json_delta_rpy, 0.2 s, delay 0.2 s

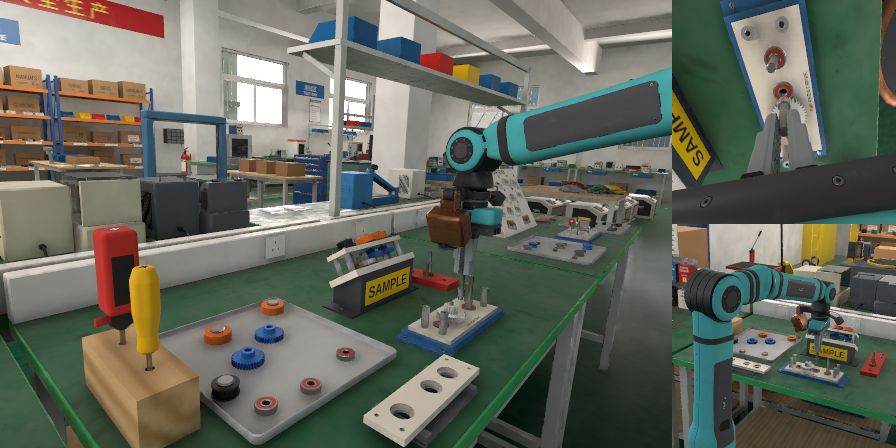R 539 -280 118, 0 0 -100, -94 34 0, 9. Camera 500 513 340, 36 -91 -19, -93 -37 4

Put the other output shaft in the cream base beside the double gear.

{"arm": {"position": {"x": -0.1, "y": -0.2, "z": -6.8}, "grip": 0.00}}
